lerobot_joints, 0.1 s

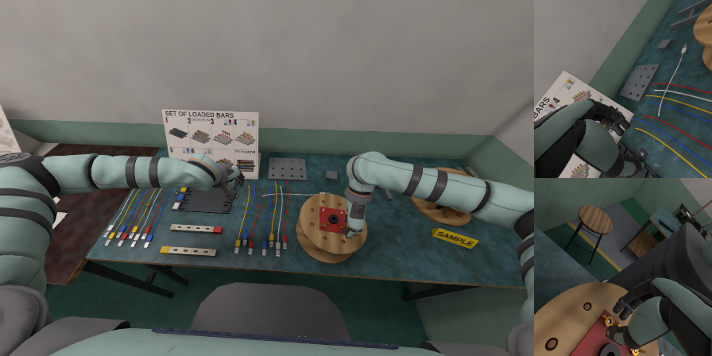R joints 55 62 -66 113 131 -111 -77, 336 -229 150, 24 -3 -97, -96 11 -24, 16, tips 12 25 104, 20 54 105, 6 54 105. L joints 65 59 -79 121 58 -71 89, 440 130 172, 0 0 -100, -94 34 0, 40, tips 13 -13 105, 20 -65 105, 6 -66 105. Torso joints 381. Base. Head 3 49. Camera 81 5 659, 65 3 -76, 5 -100 0
{"right_j1.pos": 54.6, "right_j2.pos": 61.5, "right_j3.pos": -65.5, "right_j4.pos": 113.1, "right_j5.pos": 130.7, "right_j6.pos": -110.5, "right_j7.pos": -77.1, "right_grip.pos": 20, "right_thumb_x.pos": 12.3, "right_thumb_y.pos": 24.7, "right_thumb_z.pos": 104.2, "right_index_x.pos": 19.9, "right_index_y.pos": 53.6, "right_index_z.pos": 105.0, "right_middle_x.pos": 5.6, "right_middle_y.pos": 53.6, "right_middle_z.pos": 104.8, "left_j1.pos": 65.2, "left_j2.pos": 58.9, "left_j3.pos": -78.7, "left_j4.pos": 120.6, "left_j5.pos": 58.3, "left_j6.pos": -70.6, "left_j7.pos": 89.1, "left_grip.pos": 50, "left_thumb_x.pos": 12.7, "left_thumb_y.pos": -13.0, "left_thumb_z.pos": 104.5, "left_index_x.pos": 20.3, "left_index_y.pos": -65.4, "left_index_z.pos": 105.3, "left_middle_x.pos": 5.7, "left_middle_y.pos": -65.7, "left_middle_z.pos": 105.2, "t1.pos": 381.4, "forward.pos": 0.0, "left.pos": 0.0, "turn_left.pos": 0.0, "pan.pos": 3.0, "tilt.pos": 48.6}

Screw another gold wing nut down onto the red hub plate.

{"right_j1.pos": 49.9, "right_j2.pos": 62.2, "right_j3.pos": -62.5, "right_j4.pos": 112.3, "right_j5.pos": 126.0, "right_j6.pos": -102.9, "right_j7.pos": -67.9, "right_grip.pos": 20, "right_thumb_x.pos": 12.4, "right_thumb_y.pos": 24.8, "right_thumb_z.pos": 104.2, "right_index_x.pos": 19.8, "right_index_y.pos": 53.0, "right_index_z.pos": 105.0, "right_middle_x.pos": 5.6, "right_middle_y.pos": 53.6, "right_middle_z.pos": 104.7, "left_j1.pos": 65.2, "left_j2.pos": 59.0, "left_j3.pos": -78.6, "left_j4.pos": 120.7, "left_j5.pos": 58.4, "left_j6.pos": -70.7, "left_j7.pos": 89.1, "left_grip.pos": 50, "left_thumb_x.pos": 12.7, "left_thumb_y.pos": -13.0, "left_thumb_z.pos": 104.5, "left_index_x.pos": 20.3, "left_index_y.pos": -65.5, "left_index_z.pos": 105.3, "left_middle_x.pos": 5.7, "left_middle_y.pos": -65.5, "left_middle_z.pos": 105.2, "t1.pos": 381.1, "forward.pos": 0.0, "left.pos": 0.2, "turn_left.pos": 0.0, "pan.pos": 2.9, "tilt.pos": 48.6}
